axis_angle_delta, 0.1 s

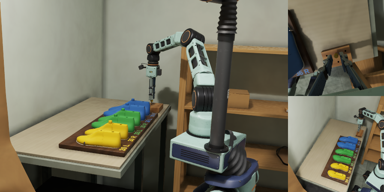R 530 -353 98, 0 -1 -100, 34 -94 1, 27. Base. Camera -472 1195 507, 55 -81 -22, -82 -57 3

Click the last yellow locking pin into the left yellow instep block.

position: 0.0 0.0 -0.8; rotation: -0.07 -0.82 -0.57 0.1; gripper: 0.0
base: 0.0 0.0 0.0
